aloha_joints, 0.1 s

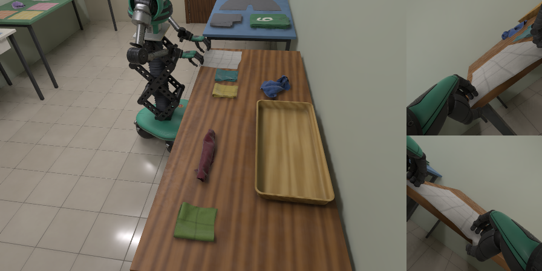R joints -7 41 -64 120 -68 -61 93, 300 -62 785, 54 7 -84, 83 9 55, 32, tips 15 24 124, 21 71 125, 4 70 125, -13 71 122, -28 73 109. L joints -30 46 -33 126 -63 -41 91, 316 158 784, 50 -6 -87, -86 10 -50, 26, tips 15 -26 125, 21 -67 125, 4 -68 125, -13 -68 122, -28 -70 109. Torso joints 300. Base. Camera 606 -1825 1680, -13 74 -66, 99 14 -3
[-0.527, 0.803, -0.569, 2.192, -1.105, -0.708, 1.593, 0.28, 0.015, -0.026, 0.125, 0.021, -0.067, 0.125, 0.004, -0.068, 0.125, -0.013, -0.068, 0.122, -0.028, -0.070, 0.109, -0.128, 0.721, -1.122, 2.101, -1.181, -1.063, 1.626, 0.33, 0.015, 0.024, 0.124, 0.021, 0.071, 0.125, 0.004, 0.070, 0.125, -0.013, 0.071, 0.122, -0.028, 0.073, 0.109, 0.300, 0.000, 0.000, 0.000]

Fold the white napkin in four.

[-0.526, 0.803, -0.569, 2.192, -1.104, -0.708, 1.593, 0.27, 0.015, -0.026, 0.125, 0.021, -0.068, 0.125, 0.005, -0.067, 0.125, -0.013, -0.068, 0.122, -0.028, -0.070, 0.109, -0.132, 0.730, -1.106, 2.145, -1.072, -1.068, 1.544, 0.37, 0.015, 0.022, 0.124, 0.021, 0.072, 0.125, 0.004, 0.072, 0.125, -0.012, 0.073, 0.122, -0.028, 0.075, 0.109, 0.300, 0.000, 0.000, 0.000]
